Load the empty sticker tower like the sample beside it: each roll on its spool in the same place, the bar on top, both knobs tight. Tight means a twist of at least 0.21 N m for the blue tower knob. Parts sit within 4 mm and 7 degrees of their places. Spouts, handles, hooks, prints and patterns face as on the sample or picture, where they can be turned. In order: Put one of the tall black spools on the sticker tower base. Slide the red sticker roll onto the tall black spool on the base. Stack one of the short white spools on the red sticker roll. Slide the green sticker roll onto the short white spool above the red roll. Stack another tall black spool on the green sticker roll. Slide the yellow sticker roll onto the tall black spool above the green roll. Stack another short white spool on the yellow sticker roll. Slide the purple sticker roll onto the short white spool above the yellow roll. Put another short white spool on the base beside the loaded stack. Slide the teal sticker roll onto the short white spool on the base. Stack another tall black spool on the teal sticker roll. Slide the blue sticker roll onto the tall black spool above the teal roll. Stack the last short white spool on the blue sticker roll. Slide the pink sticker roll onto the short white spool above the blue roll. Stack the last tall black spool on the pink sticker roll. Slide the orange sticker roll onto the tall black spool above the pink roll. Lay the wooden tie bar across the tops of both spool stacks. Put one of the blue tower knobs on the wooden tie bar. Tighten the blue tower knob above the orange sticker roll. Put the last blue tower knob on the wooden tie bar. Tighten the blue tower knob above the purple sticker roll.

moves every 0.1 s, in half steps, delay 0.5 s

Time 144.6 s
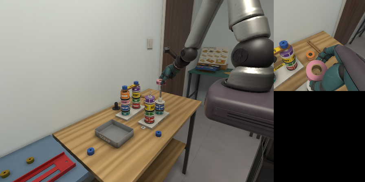C521 R535561455452587505511500599049t515514624i524578625m507578625r490542556l478542551e580435403

R501594497
R501584497
R501570497
R502550499
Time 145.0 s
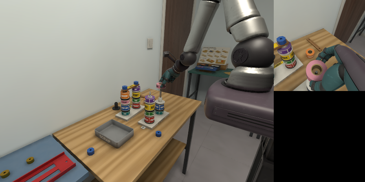C521 R535569455452588505512501599049t515514624i524578625m507578625r490542556l478542551e578439410

R502534499t501511499i499495500m499494499r500501500
R502518499t500504500i500498500m500498500
R501510497t500499500i500501500m500501500r500499500
Rt500497500i500503500m501503500r500499500
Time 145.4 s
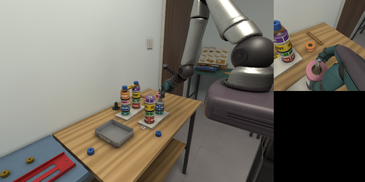C521 R535585455452588504512501599049t515514624i524578625m507578625r490542556l478542551e572452426

R502500499t500495500i500505500m500505500
Rt500491500i500509500m500510500r500499504l500498504
Rt500494500i500507500m500508500l500499503
Rm500504500r500499507l501498505
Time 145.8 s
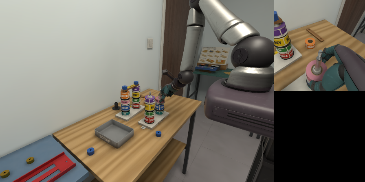C521 R535591455452588505512501599050t515513624i524579625m506578625r490543556l478542551e569460433

R502496499l500500503
R501478497501500497500r500500504l500500503
R499454498500500496500t500501500l500500502
R494422501500500491500r500500502
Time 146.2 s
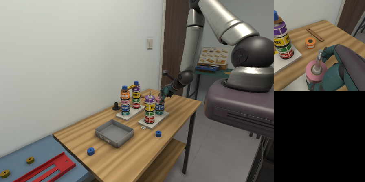C521 R535591455452588505512501599065t515506624i524586625m507586625r490541558l478541553e569461433

R486402503498502488500t500507500i500494500m500494500l501499502
R467388510499502485500t500513500i500488500m500488500
R447390516499502485500t500512500i500488500m500488500
R428406522498502488500t500502500i499499500m500499500
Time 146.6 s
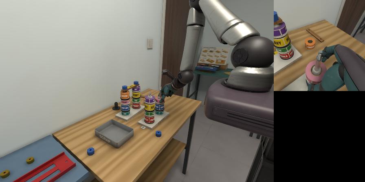C521 R535589455453588505512501599069t515505624i524588625m507588625r490540564l478540557e569460432

R417430523498502488500t500506499i499498499m500498499r500500499l500500499
R418450525499500489500t500503500i500496500m500496500r499500500l500500501
R430468521498500492500l500500501e426508430
R443482516499500494500t500502500i500498500m500498500l500500501e428518443
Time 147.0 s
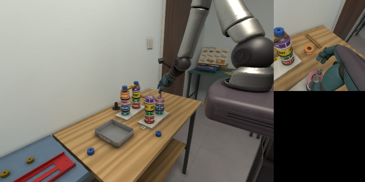C521 R532573457460591505513500599051t515514624i524580625m507580625r490540566l479539559e569444415

R449488515500502496500t500501500i500499500m500499500e437522456
R452490516502502495500t500503500i500498500m500498500r501500500l500500499e455518478
R448490518502502495500t499500500i500499500m499500500l501500500
R428494526500500491500
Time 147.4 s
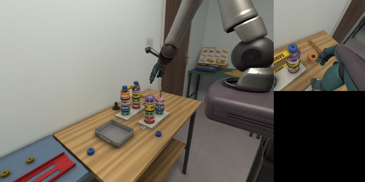C521 R518561461467594504514501599040t515519624i524575625m507575625r490540566l479539559e560437394

R403498535498502488500t500499500i500501500m500501500
R381506539497502486500
R374514540496502484500
R378530539496502484500e437580562
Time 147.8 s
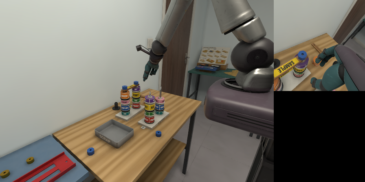C521 R508559464470595504514500599036t515521624i524572625m507573625r490540566l478539559e549440386

R384548538497502486500
R399572532497502486500
R415594526499502485500
R440612520499502485500
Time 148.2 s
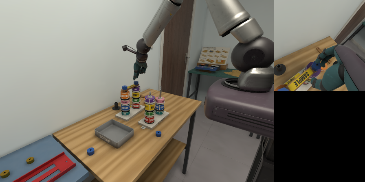C521 R491559470477597504515500599038t515521624i524573625m506573625r490540566l479539560e547444396

R460624514500502487500e436624524
R480620508499502489500e447614516
R490610503499500489500
R499586503500500491500
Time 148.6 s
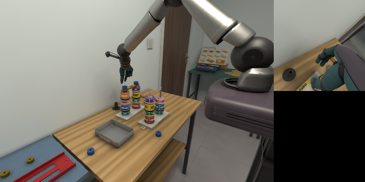C521 R471569476487599502516501599038t515521624i524573625m506573625r490540566l479539560e536460407

R501564502501500493500
R503536501
hold
R502502499500500500500
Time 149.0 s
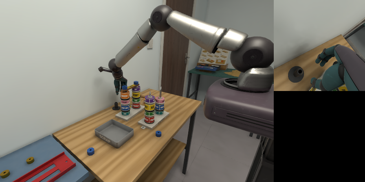C521 R464590478496600500518500598038t515521624i524573625m506573625r490540566l479539560e524481412

hold
hold
R490518503
R477538508t500504500i500495500m500495500
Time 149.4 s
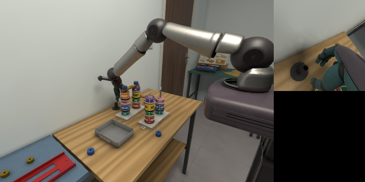C521 R464601478500600500518499598038t515521624i524573625m506573625r490540566l479539560e521493414

R472558508498500501500
R475560508t500504500i500495500m500495500
R485548506t500504500i500495500m500495500
R495530503i500495500m500495500
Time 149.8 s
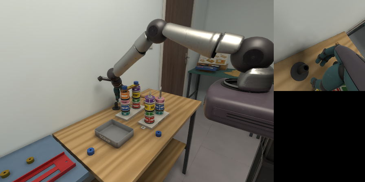C521 R464601478500600500518499598038t515521624i524573625m506573625r490540566l479539560e520493414

R500514500t500503500i500495500m500495500
Rt500504500i500495500m500495500
Ri500495500m500495500
Rt500499500i500499500m500498500
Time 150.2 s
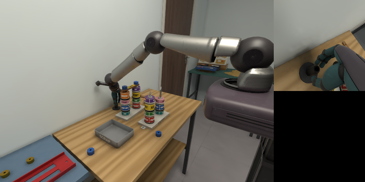C521 R459611480500600500518500598028t515525624i524568625m506568625r490540566l479539560e519505415

Rt500505499i499498499m500499499l500500499
R502496499t501511497i499497498m500497498r500500497l500500498
R506480499t501514496i499495498m500495497l500500497
R511456499500498500500r500500497e502454495
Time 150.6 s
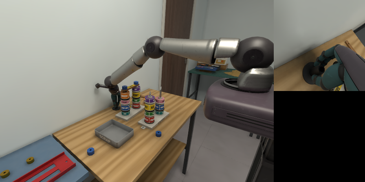C521 R458614480500600500518500598019t515528624i524562626m506562625r490540566l479539560e519510415

R517426498500494500500i499493498m499494498r500500497l501501497
R521402498500492500500
R525384496500492500500r500500497l501501498
R529374494500492500500m500494498r499500497l500500498
